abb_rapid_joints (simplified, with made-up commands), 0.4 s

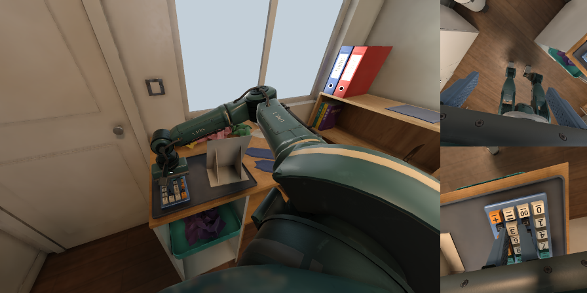R joints 97 47 -112 105 -90 73 -96, 446 -216 55, 0 -1 -100, 46 89 -1, 18. L joints 137 42 -109 107 -53 94 -119, 380 170 335, 0 0 -100, 0 -100 0, 110. Torso joints 460. Base. Head -48 36. Camera 88 -65 503, 54 -60 -59, -74 -67 0
T_ROB_R: MoveAbsJ [96.9,47.1,-112.3,104.9,-89.9,72.6,-95.8], v10, fine, tool0;
T_ROB_R: g_MoveTo 17.6;
T_ROB_L: MoveAbsJ [137.4,41.9,-109.0,107.1,-53.4,94.2,-119.4], v10, fine, tool0;
T_ROB_L: g_MoveTo 110.0;
Set_torso [459.6];
Set_base [0.0,0.0,0.0];
Set_head [-48.0,36.1];

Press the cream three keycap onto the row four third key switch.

T_ROB_R: MoveAbsJ [97.2,47.5,-112.0,105.3,-89.6,72.8,-95.9], v10, fine, tool0;
T_ROB_R: g_MoveTo 33.1;
